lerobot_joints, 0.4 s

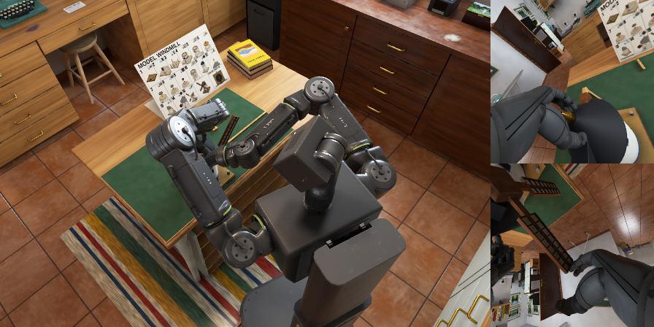R joints 103 6 -96 117 23 -52 -44, 437 211 371, 86 49 17, -24 68 -70, 51, tips 12 7 105, 19 70 105, 5 71 106, -8 34 56, -18 33 50. L joints 130 13 -140 96 93 -70 120, 567 147 252, 1 1 -100, -64 -77 -1, 40, tips 12 -13 104, 20 -65 105, 5 -66 104, -8 -34 53, -18 -33 48. Torso joints 685. Base. Camera -288 336 1226, 55 -25 -80, -45 -89 -3
{"right_j1.pos": 103.2, "right_j2.pos": 6.1, "right_j3.pos": -95.9, "right_j4.pos": 116.7, "right_j5.pos": 23.1, "right_j6.pos": -52.0, "right_j7.pos": -43.7, "right_grip.pos": 63, "right_thumb_x.pos": 12.1, "right_thumb_y.pos": 7.3, "right_thumb_z.pos": 104.7, "right_index_x.pos": 19.3, "right_index_y.pos": 70.3, "right_index_z.pos": 104.9, "right_middle_x.pos": 5.3, "right_middle_y.pos": 70.6, "right_middle_z.pos": 105.7, "right_ring_x.pos": -8.0, "right_ring_y.pos": 33.9, "right_ring_z.pos": 55.6, "right_little_x.pos": -17.6, "right_little_y.pos": 32.9, "right_little_z.pos": 49.8, "left_j1.pos": 130.0, "left_j2.pos": 13.3, "left_j3.pos": -140.2, "left_j4.pos": 96.1, "left_j5.pos": 93.4, "left_j6.pos": -69.8, "left_j7.pos": 120.0, "left_grip.pos": 49, "left_thumb_x.pos": 12.5, "left_thumb_y.pos": -13.3, "left_thumb_z.pos": 103.9, "left_index_x.pos": 20.4, "left_index_y.pos": -64.7, "left_index_z.pos": 105.2, "left_middle_x.pos": 4.7, "left_middle_y.pos": -66.3, "left_middle_z.pos": 104.2, "left_ring_x.pos": -7.9, "left_ring_y.pos": -34.5, "left_ring_z.pos": 53.2, "left_little_x.pos": -18.2, "left_little_y.pos": -33.0, "left_little_z.pos": 47.6, "t1.pos": 684.8, "forward.pos": 0.0, "left.pos": 0.0, "turn_left.pos": 0.0}

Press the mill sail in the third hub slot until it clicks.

{"right_j1.pos": 101.8, "right_j2.pos": 8.0, "right_j3.pos": -96.9, "right_j4.pos": 117.5, "right_j5.pos": 21.3, "right_j6.pos": -51.1, "right_j7.pos": -43.7, "right_grip.pos": 63, "right_thumb_x.pos": 12.2, "right_thumb_y.pos": 7.4, "right_thumb_z.pos": 104.7, "right_index_x.pos": 20.8, "right_index_y.pos": 71.1, "right_index_z.pos": 105.8, "right_middle_x.pos": 5.3, "right_middle_y.pos": 70.6, "right_middle_z.pos": 105.7, "right_ring_x.pos": -8.1, "right_ring_y.pos": 34.0, "right_ring_z.pos": 55.0, "right_little_x.pos": -17.3, "right_little_y.pos": 32.9, "right_little_z.pos": 49.6, "left_j1.pos": 128.8, "left_j2.pos": 13.4, "left_j3.pos": -140.5, "left_j4.pos": 95.8, "left_j5.pos": 93.2, "left_j6.pos": -69.1, "left_j7.pos": 119.8, "left_grip.pos": 31, "left_thumb_x.pos": 12.8, "left_thumb_y.pos": -22.4, "left_thumb_z.pos": 103.1, "left_index_x.pos": 19.8, "left_index_y.pos": -60.7, "left_index_z.pos": 104.1, "left_middle_x.pos": 4.8, "left_middle_y.pos": -62.0, "left_middle_z.pos": 104.4, "left_ring_x.pos": -7.9, "left_ring_y.pos": -34.5, "left_ring_z.pos": 53.2, "left_little_x.pos": -18.1, "left_little_y.pos": -33.1, "left_little_z.pos": 47.5, "t1.pos": 683.9, "forward.pos": 0.0, "left.pos": 0.0, "turn_left.pos": 0.0}
